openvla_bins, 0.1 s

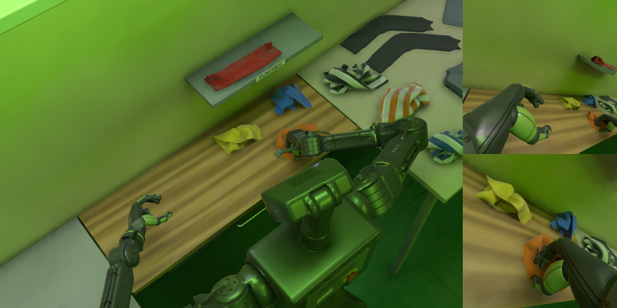R 218 -4 1932, 5 53 85, -26 -81 53, 20, tips 15 26 124, 24 61 125, 6 60 125, -10 41 66, -21 39 60. L -203 157 1626, 71 -19 68, 61 64 -46, 46, tips 15 -17 124, 23 -77 125, 7 -77 125, -10 -40 66, -22 -39 60. Base. Camera 2433, -5 -55 -83

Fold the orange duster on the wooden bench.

128 128 128 128 128 128 45 128 128 128 128 127 128 128 127 128 128 128 128 128 128 128 128 128 128 128 128 128 120 128 128 128 128 128 128 128 128 128 128 128 128 128 128 128 128 128 128
